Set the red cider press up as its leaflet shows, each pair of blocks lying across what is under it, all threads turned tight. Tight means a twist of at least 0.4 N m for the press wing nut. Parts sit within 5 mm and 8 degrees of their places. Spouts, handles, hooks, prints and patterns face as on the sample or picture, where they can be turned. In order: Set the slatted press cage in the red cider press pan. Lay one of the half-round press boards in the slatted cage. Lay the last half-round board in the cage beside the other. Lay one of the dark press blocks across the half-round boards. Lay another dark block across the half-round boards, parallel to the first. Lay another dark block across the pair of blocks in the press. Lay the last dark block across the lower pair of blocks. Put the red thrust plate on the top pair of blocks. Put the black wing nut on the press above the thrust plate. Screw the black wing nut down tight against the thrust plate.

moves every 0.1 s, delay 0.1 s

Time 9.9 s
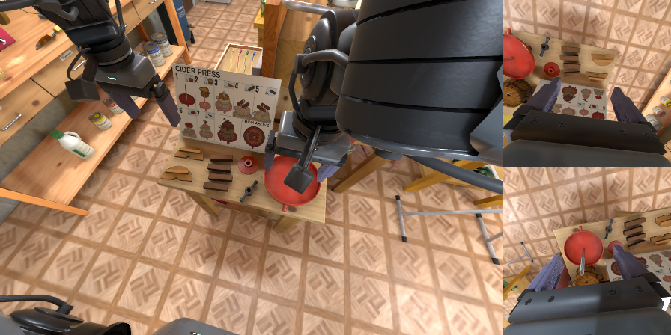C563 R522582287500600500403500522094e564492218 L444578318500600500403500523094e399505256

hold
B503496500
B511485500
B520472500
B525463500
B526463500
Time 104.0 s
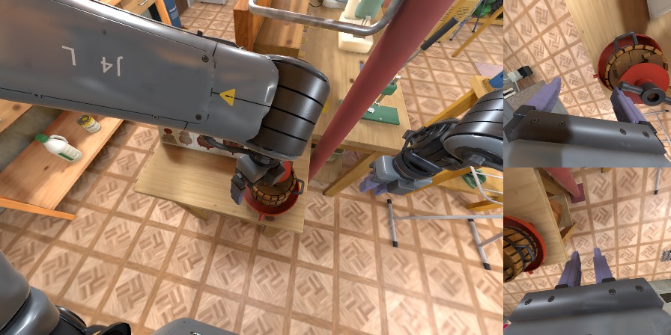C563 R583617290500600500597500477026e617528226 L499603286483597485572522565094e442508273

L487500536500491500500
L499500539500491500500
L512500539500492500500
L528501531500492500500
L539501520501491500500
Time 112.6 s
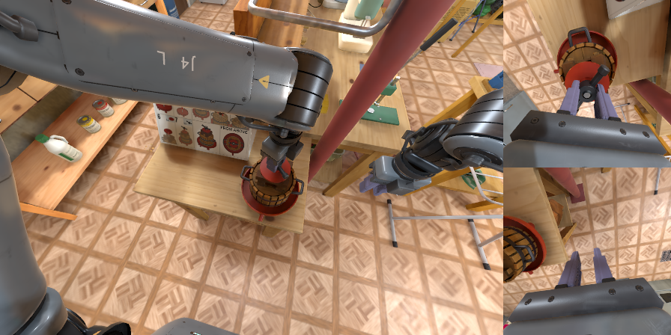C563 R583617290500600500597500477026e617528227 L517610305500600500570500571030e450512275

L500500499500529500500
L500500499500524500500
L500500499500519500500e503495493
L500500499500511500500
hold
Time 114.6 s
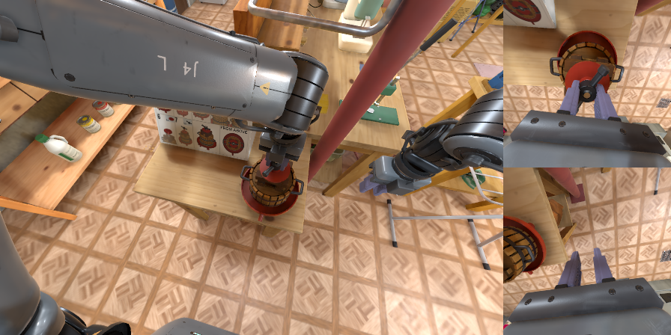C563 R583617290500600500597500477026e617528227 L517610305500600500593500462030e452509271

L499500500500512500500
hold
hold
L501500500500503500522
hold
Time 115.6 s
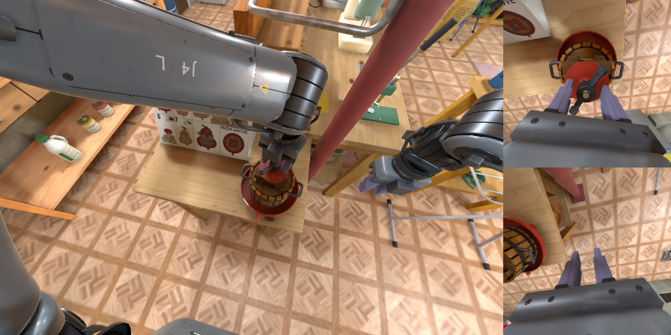C563 R583617290500600500597500477026e617528226 L517610305500600500585500447052e452508271

L500494500
L500487500
L498477501
L493471501e489492492
L478475504e476494498
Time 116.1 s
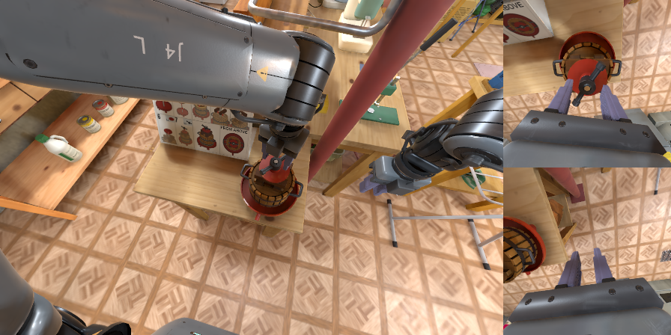C563 R583617290500600500597500477026e617528227 L516602305500600500585500447052e451506268

L463485507e464498505
L455491508e458501508
L454493507e458503506
L458494507e462505505
L464495506e467508506
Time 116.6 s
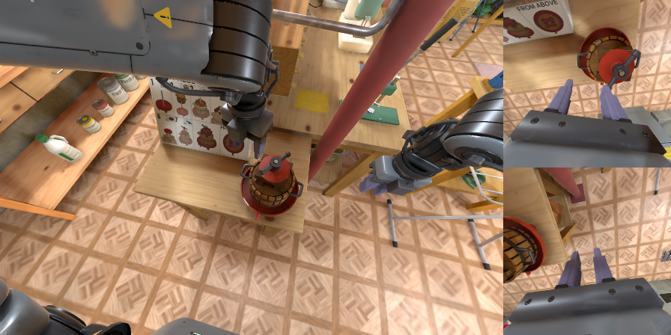C563 R583617290500600500597500477026e617528226 L495595309501600500585500447052e432505270

L474497504e477507506
L483498503e486505503
L492499501e495502501
hold
hold
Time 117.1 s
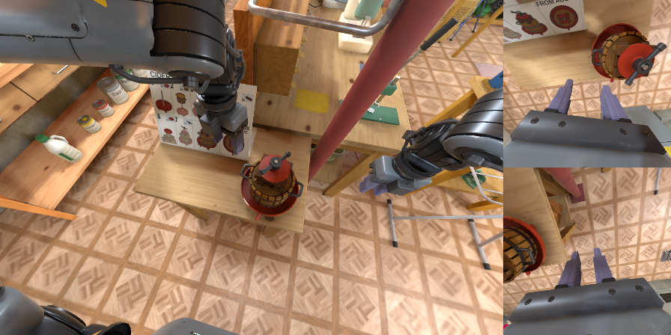C563 R583617290500600500597500477026e617528226 L485593310500600500585500447052e420508272

hold
hold
hold
hold
hold
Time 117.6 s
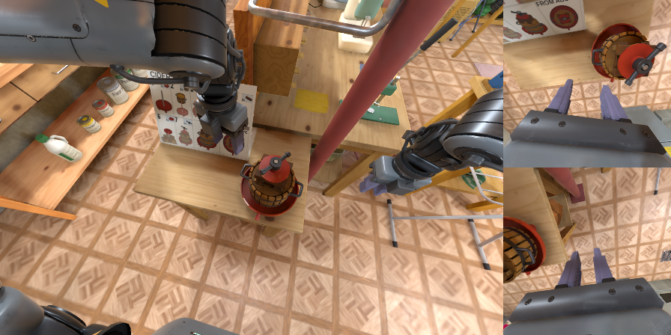C563 R583617290500600500597500477026e617528226 L485593310500600500585500447052e420508272

hold
hold
hold
hold
hold
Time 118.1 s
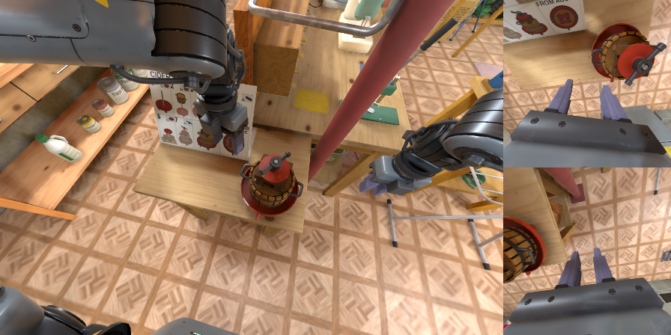C563 R583617290500600500597500477026e617528226 L485593310500600500585500447052e420508272

done
